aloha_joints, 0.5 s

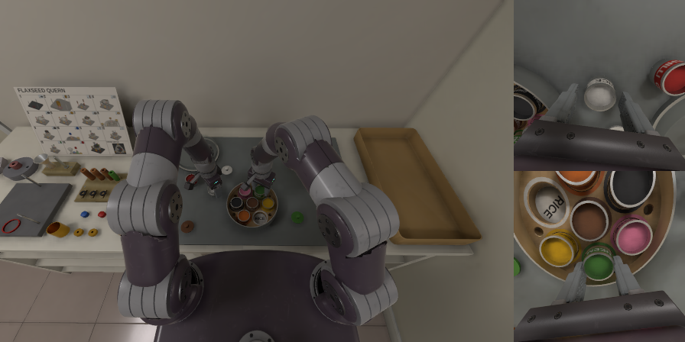R joints -25 32 40 78 0 30 55, 436 -17 57, 0 0 -100, 51 86 0, 46. L joints -1 41 21 99 0 19 -49, 447 181 47, 1 0 -100, 77 63 0, 68. Torso joints 726. Base. Head 0 55. Camera 15 1 791, 57 0 -82, 0 -100 0
[-0.023, 0.709, 0.366, 1.721, -0.005, 0.338, -0.856, 0.73, -0.428, 0.562, 0.700, 1.359, 0.003, 0.518, 0.957, 0.49, 0.726, 0.000, 0.000, 0.000, 0.000, 0.959]

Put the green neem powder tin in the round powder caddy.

[-0.024, 0.709, 0.366, 1.721, -0.004, 0.339, -0.856, 0.73, -0.428, 0.577, 0.703, 1.350, 0.002, 0.507, 0.958, 0.39, 0.726, 0.000, 0.000, 0.000, 0.000, 0.959]
